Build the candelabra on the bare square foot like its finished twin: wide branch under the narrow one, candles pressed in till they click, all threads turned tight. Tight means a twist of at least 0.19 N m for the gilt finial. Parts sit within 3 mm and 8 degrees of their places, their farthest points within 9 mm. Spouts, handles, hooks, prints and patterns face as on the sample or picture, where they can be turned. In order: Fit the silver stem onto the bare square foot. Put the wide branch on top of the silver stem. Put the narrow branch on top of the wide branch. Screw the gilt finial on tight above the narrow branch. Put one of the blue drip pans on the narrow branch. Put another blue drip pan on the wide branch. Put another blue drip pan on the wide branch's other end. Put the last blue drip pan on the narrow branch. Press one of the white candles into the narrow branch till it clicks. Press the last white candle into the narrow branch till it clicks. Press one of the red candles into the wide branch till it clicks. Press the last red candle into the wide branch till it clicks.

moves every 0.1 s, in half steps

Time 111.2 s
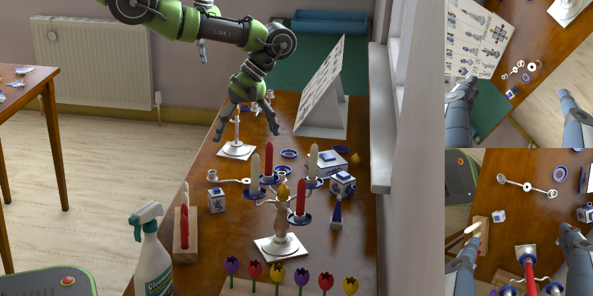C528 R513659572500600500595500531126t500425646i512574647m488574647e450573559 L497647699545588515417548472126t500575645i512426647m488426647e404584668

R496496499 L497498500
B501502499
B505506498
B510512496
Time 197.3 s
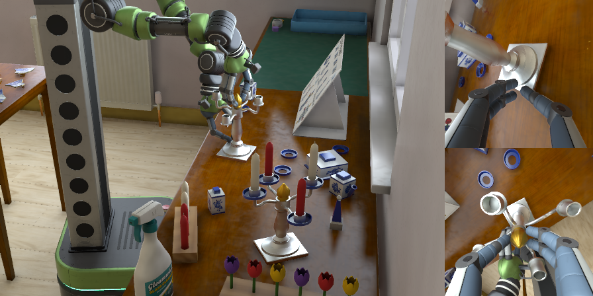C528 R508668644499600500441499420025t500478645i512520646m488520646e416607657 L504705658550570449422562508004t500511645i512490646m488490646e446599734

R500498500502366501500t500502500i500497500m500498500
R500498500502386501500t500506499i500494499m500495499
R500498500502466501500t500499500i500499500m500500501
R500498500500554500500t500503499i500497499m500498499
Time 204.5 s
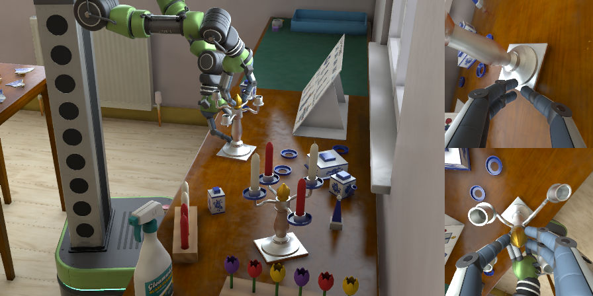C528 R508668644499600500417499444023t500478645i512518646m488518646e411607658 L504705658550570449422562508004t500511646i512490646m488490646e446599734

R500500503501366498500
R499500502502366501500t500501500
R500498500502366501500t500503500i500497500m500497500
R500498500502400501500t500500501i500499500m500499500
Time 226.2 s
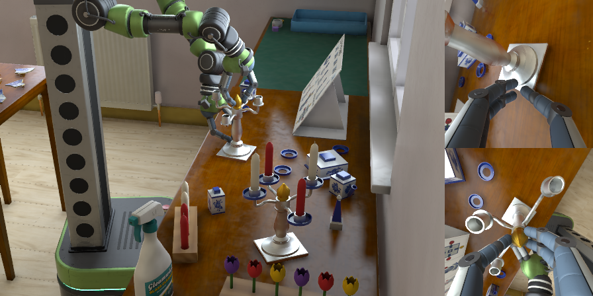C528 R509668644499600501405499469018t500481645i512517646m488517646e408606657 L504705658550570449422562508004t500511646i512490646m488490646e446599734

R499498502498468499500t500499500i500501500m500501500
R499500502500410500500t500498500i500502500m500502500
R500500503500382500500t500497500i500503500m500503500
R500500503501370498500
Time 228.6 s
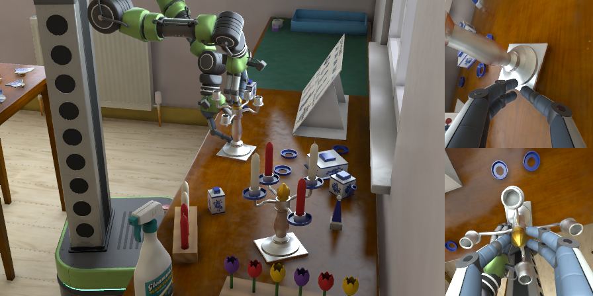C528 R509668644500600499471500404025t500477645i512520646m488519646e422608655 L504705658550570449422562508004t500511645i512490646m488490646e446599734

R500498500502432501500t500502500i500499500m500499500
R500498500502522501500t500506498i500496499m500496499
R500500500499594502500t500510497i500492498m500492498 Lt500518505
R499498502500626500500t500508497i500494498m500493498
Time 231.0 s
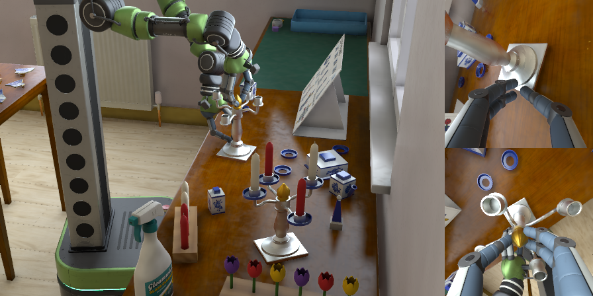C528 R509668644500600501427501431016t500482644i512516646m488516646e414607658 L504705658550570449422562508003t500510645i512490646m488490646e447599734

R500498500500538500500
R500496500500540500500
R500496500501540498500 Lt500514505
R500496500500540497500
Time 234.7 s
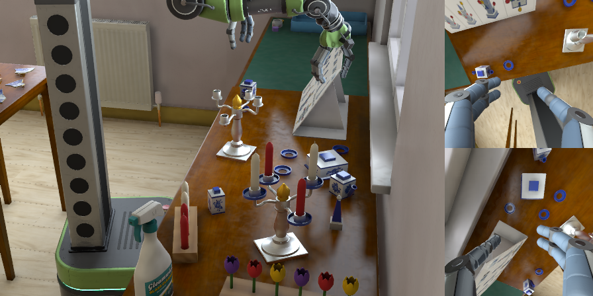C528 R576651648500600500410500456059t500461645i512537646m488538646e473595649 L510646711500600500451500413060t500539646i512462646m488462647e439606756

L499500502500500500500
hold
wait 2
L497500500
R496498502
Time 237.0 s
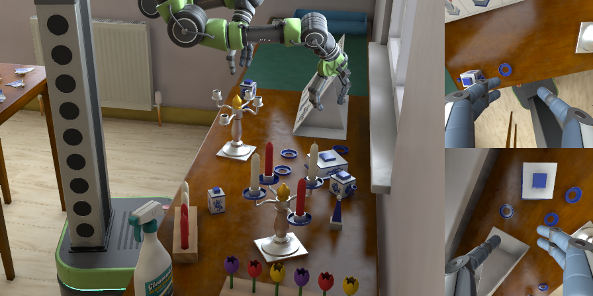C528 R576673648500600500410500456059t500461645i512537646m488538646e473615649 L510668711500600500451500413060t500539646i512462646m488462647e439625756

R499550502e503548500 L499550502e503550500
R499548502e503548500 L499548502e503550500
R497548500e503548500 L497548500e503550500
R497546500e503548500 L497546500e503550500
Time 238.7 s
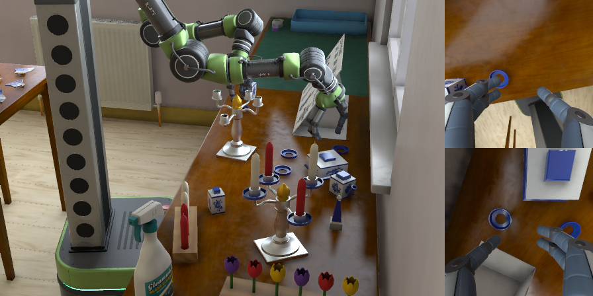C528 R577697648500600500410500456059t500461645i512537646m488538646e474640649 L511692712500600500453500412060t500539646i512462646m488462647e439651756

R548520501500504500500 L506526536500472500500
R554522501500506500500 L509530542500466500500
R550518500 L508534543500462500500
R537514499 L507532542500464500500
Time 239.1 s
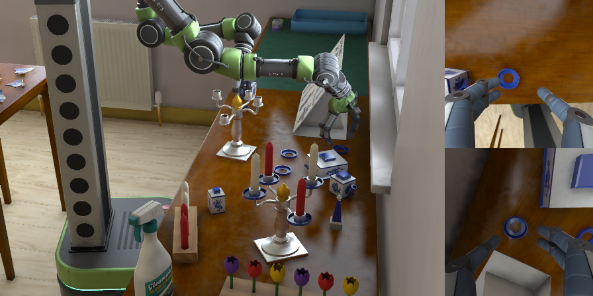C528 R586701647500600500409500459059t500461645i512537646m488538646e484634648 L513697719499600500473500404060t500539646i512462646m488462647e435652759

R520506498 L505528538500470500500
R507502501 L504522529501478498500
R500498500 L503512518
L499506507
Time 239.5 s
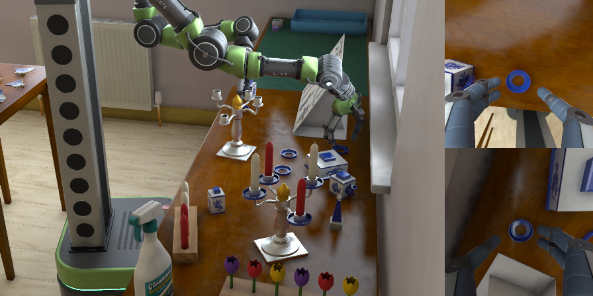C528 R588701647500600500409500459059t500461645i512537646m488538646e487631648 L513701723500600500485500401060t500539646i512462646m488462647e432652761

hold
hold
hold
R496514502497500503500 L500514500
R493530502496500505500t500504500i500496500m500496500 L500530500501500498500t500496500i500504500m500504500
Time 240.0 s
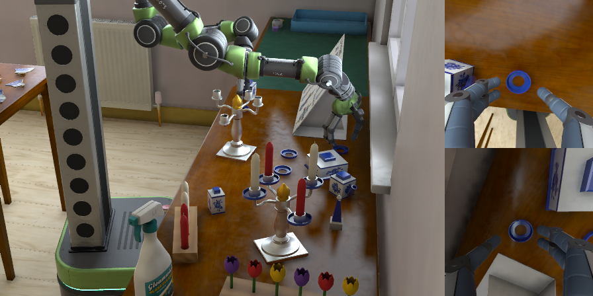C528 R588702647500600500409500459059t500461645i512537646m488538646e487631648 L514702723500600500485500401060t500539646i512462646m488462647e432652761

R493540502t500505500m500495500 L500540500t500495500i500505500m500505500
R496536502t500505500i500495500 L497538500503500500500t500495500i500505500m500505500
R497522500t500505500i500496500m500495500 L497524500t500495500i500505500m500505500
Rt500504500i500496500m500495500 Lt500499500i500501500m500501500
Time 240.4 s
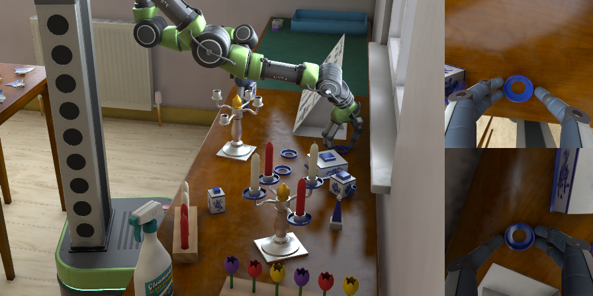C528 R588708648498600499409498459049t500467645i512533646m488533646e489629648 L514708723500600502485502401050t500534646i512467647m488467647e432652761

Rt500502500i500499500m500498500 Lt500496499i500503499m500503499
Rt500506499i500496500m500496500 Lt500492498i500505499m500506499
Rt500509498i500494499m500494499 Lt500490498i500507499m500507499
Rt500509498
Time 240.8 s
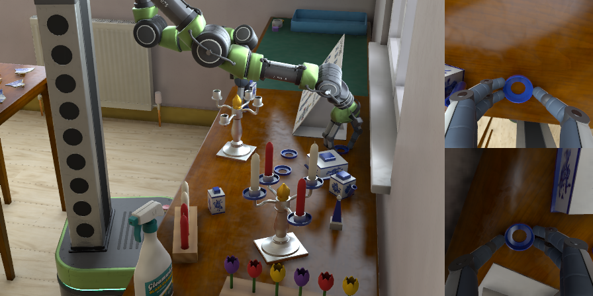C528 R588709647499600499409498459044t500469645i512530646m488530647e489629648 L514709723500600502485502401044t500531645i512470646m488470646e432652761

Rt500509498i500494499m500493498 Lt500492499i500506499m500506499
R496498499 L500498500
R493480499t500508499m500493499 L500480497501498498500i500507499m500507499
R490456499 L501456493501496498500
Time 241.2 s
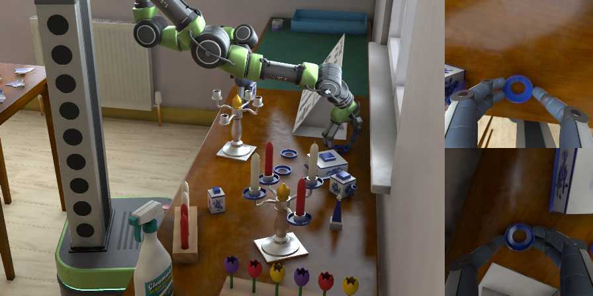C528 R587707647498600499409498459042t500470645i512530646m488530646e489630648 L514707723500600502486502401043t500531645i512470646m488470646e432652761

R481424497500498500500 L500426482500492500500
R468404494500496500500 L500404469498488499500
R455390491500496500500 L502390457498484499500
R450384492500494500500 L503384450500480500500
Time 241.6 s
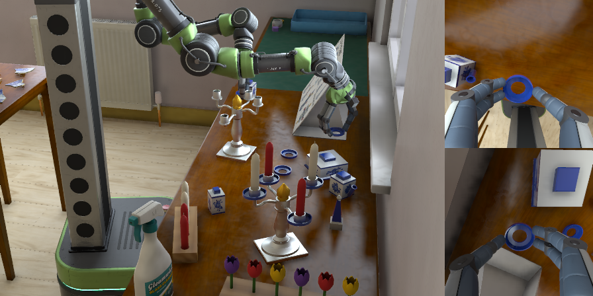C528 R582690646499600499410498457042t500470645i512530646m488530647e481636648 L514690717501600502493502400043t500531645i512471646m488471646e434652760

R447380492500494500500 L504382446499478502500
R444380492500492500500 L505382441499476502500
R442382491502492501500 L504386436497474500500
R435384490502492501500 L506394427498474499500
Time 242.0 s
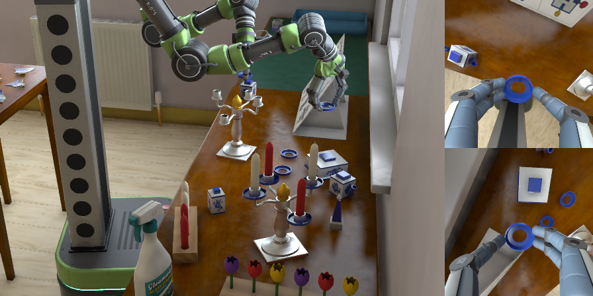C528 R572669645499600499412499453042t500470645i512530646m488530647e475639647 L515669706500600501509501400043t500531645i512471646m488471646e441650755

R427392488500492503500 L506416411498478499500
R413404485 L507444394498480499500
R398434482500494500500 L509478380500484500500
R383466481 L510502376500486500500
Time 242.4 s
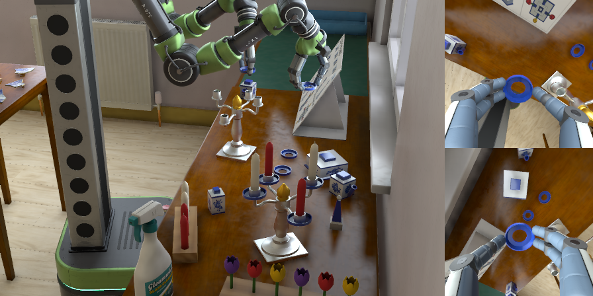C528 R556654642500600499414499449042t500470645i512530646m488530647e470642646 L517660687500600502521502402043t500531645i512471646m488471646e449647746

R375494482 L509516383498488499500
R373510480 L508520397498490499500
R382518482 L505520419
R393520484500502503500 L505516441498496499500
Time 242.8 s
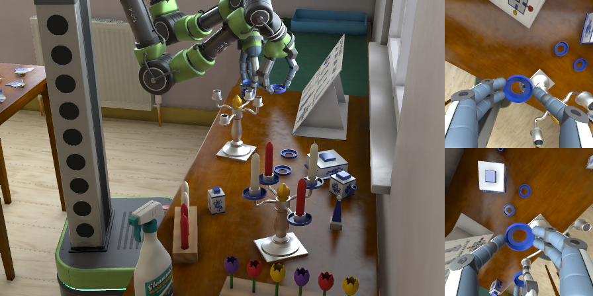C528 R534656638500600499414500449042t500470645i512530646m488530647e453649647 L519664668500600502526502403043t500531645i512471646m488471646e453643736

R417518488 L501510467
R437514492
R464508496 L498500499
R483502499
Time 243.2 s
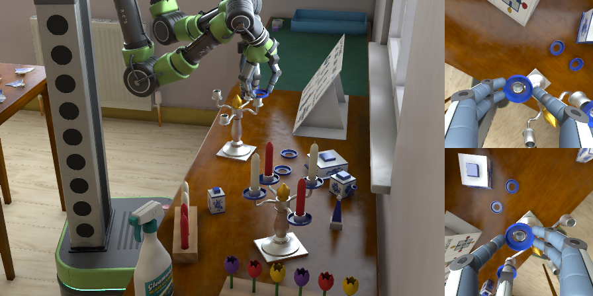C528 R524658636499600499414499450042t500470645i512530646m488530647e442652649 L519665665500600501527501404043t500531645i512471646m488471646e454642734

hold
hold
hold
R495504509 L492502501
R494508513 L487508500500500503500
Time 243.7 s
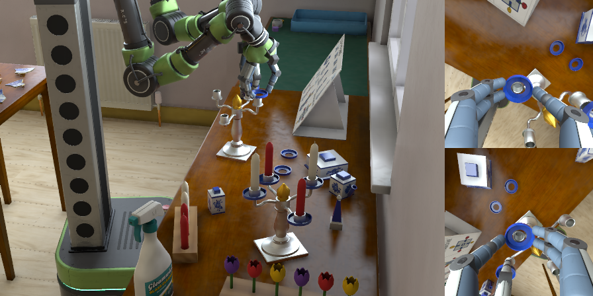C528 R524658636499600499414499450042t500470645i512530646m488530647e442652649 L519665665500600501527501404043t500531645i512471646m488471646e454642734

R494512513 L487512500
R496514507 L492514501
R497520503 L496520502
R499524502 L497526503
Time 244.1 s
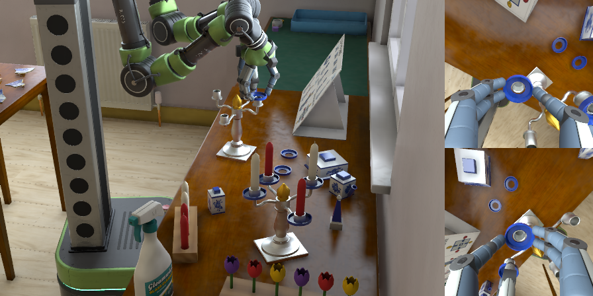C528 R523661638499600499414499450042t500470645i512530646m488530647e439652650 L517668665499600501527501404043t500531645i512471646m488471646e453643735

R499526502 L497526503
R497522503 L499522502
R497514503 L499514502
hold
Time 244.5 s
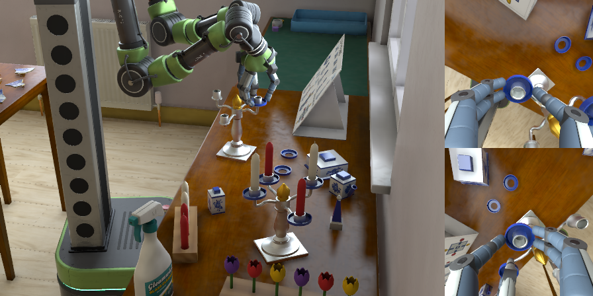C528 R523665638499600499414499450042t500470645i512530646m488530647e437653650 L517672665499600501527501404043t500531645i512471646m488471646e452643736

hold
R499500502t500506499i500495499m500494499 L499500502t500494499i500505499m500505499
Rt500502500i500498500m500498500 L499498502t500498500i500502500m500502500
Rt500499500i500501500m500501500 Lt500501500i500499500m500499500
R499496502t500498500i500502500m500502500 L499496502t500502500i500498500m500498500
R500480497t500497500i500504500m500503500 L499482502t500503500i500496500m500496500
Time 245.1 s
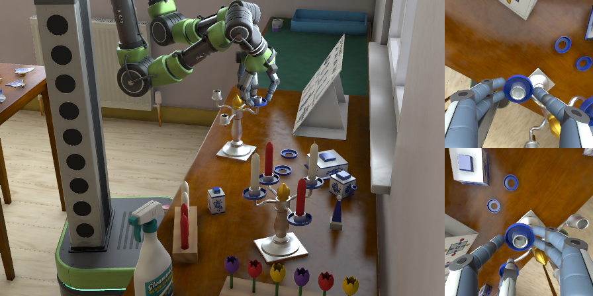C528 R523665638499600499414499450045t500468645i512531646m488531647e437653650 L517672665499600501527502404046t500533645i512469646m488469646e452643736

R500464487500502500500t500500499i500501500m500501500 L499462502498500499500t500504500i500495500m500495500
R506466458501504498500t500495500i500505500m500505500 L499440502t500504500
R511484431501506498500t500494500i500505500m500505500 L496430502497500497500i500497500m500497500
R521522416500502500500m500505500 L496436502
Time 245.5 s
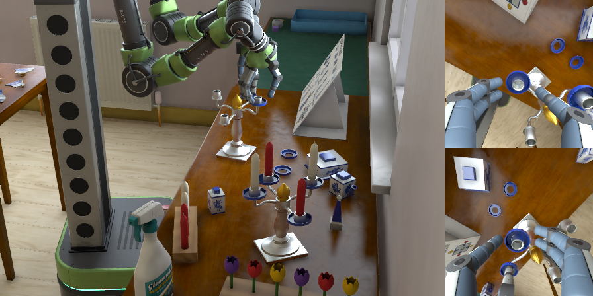C528 R525661632499600500413500451054t500464645i512535646m488535647e442652648 L517663665500600500527500404054t500536645i512465646m488465646e453642734

R531556419500496500500 L496450502
R538586438498486499500 L499470502m500499500
R541602456498478499500
R543610473500474497500
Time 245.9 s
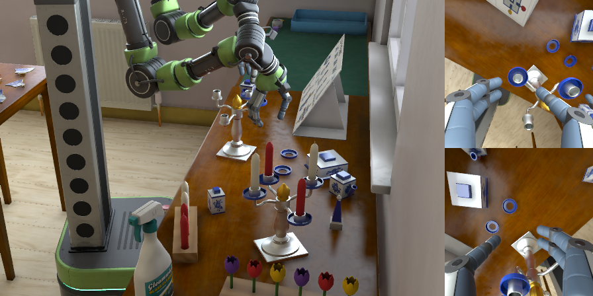C528 R531674619499600500416499446058t500461645i512537646m488538647e445651645 L517657665500600500527500404056t500537645i512464646m488464646e455641733

R543612483500472497500
R539606491500474497500
R535594493500478497500
R527574496500484497500
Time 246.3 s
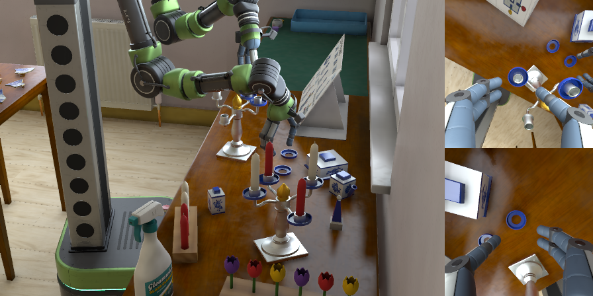C528 R539694616500600501426500433059t500461645i512537646m488538647e449650642 L517657665500600500527500404056t500537645i512464646m488464646e455641733

R518554497498490499500
R510528501
hold
hold
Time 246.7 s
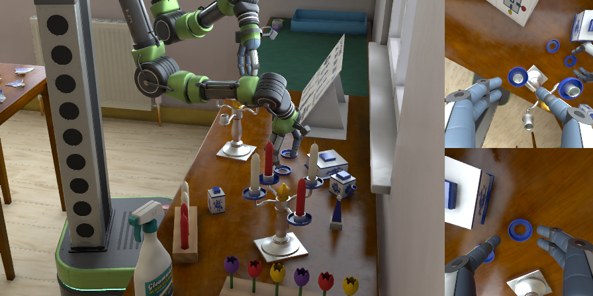C528 R542701616500600500429500429059t500461645i512537646m488538647e451649641 L517657665500600500527500404056t500537645i512464646m488464646e455641733

R499498502
hold
R499502502
R497516500
R496530502499500502500t500504500i500496500m500496500
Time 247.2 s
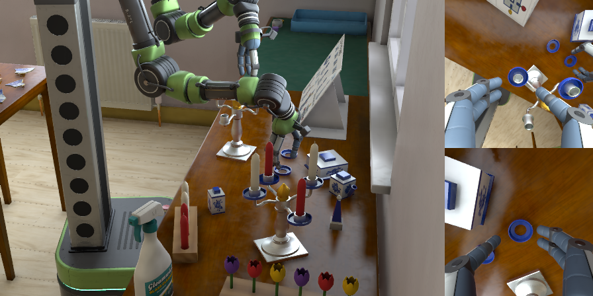C528 R542702616500600500429500429059t500461645i512537646m488538647e451649641 L517657665500600500527500404056t500537645i512464646m488464646e455641733

R496540502497500503500t500505500i500495500m500495500
R496536502m500495500
R497524500t500505500i500496500m500495500
Rt500501500i500500501m500499500
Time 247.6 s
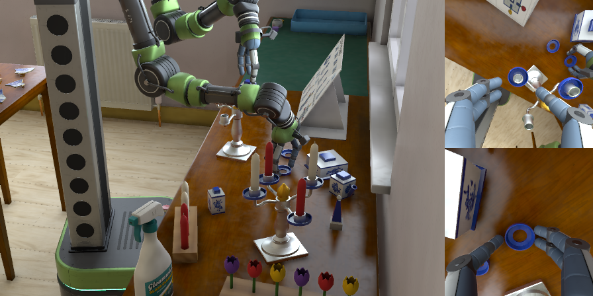C528 R541709616499600499429498429049t500466645i512533646m488533647e451649641 L517657665500600500527500404056t500537645i512464646m488464646e455641733

Rt500504500i500497500m500497500
Rt500508499i500494499m500495499
R497502500499500502500t500509499i500493499m500493499
Rt500509499i500493499m500493499
hold
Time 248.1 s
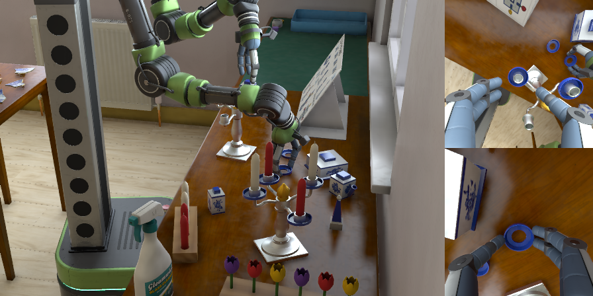C528 R541709616499600499429499429043t500469645i512529646m488529646e452649641 L517657665500600500527500404056t500537645i512464646m488464646e455641733

R496498502t500509498 L499498504t500502500i500498500m500498500
R498482506499498502500 L503500521500498500500
R498460514499496502500i500494499 L508504543500496500500
R503432534500490500500m500494499 L516508571500492500500
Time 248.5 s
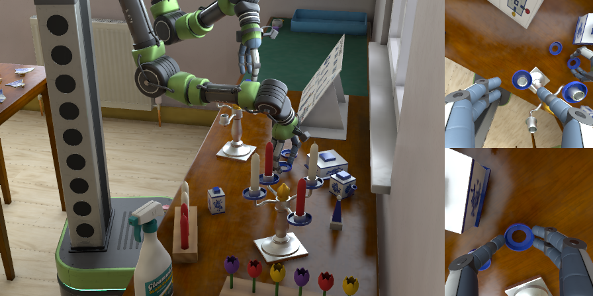C528 R541705617498600499430498428042t500470645i512530646m488529647e451649642 L519658670500600500528500404059t500538645i512463646m488463646e455642735

R505416556500484500500 L523510592500490500500
R508408575500478500500 L527514608500490500500
R509406586500474500500 L528516617500490500500
R509406589500472500500 L529516621500488500500
